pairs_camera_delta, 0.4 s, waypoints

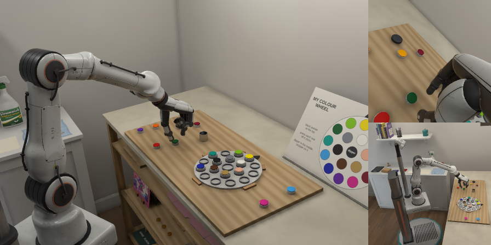R -29 47 1569, 8 90 42, 74 -34 58, 22, tips 21 36 176, 22 98 178, 9 61 105, -14 57 94, -30 55 83. Base. Camera 805, -7 -90 -44

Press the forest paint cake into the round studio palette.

position x=-9 y=+0 z=+27 rotation rx=+0.8 ry=-3.3 rz=-1.1 grip=+1 thumb thumb_x=+0 thumb_y=+0 thumb_z=+0 index index_x=-1 index_y=-1 index_z=+0 middle middle_x=+0 middle_y=+0 middle_z=+1 ring ring_x=+0 ring_y=+0 ring_z=-1 little little_x=+0 little_y=+1 little_z=+1 | base forward=+0 left=+0 turn_left=+0.0
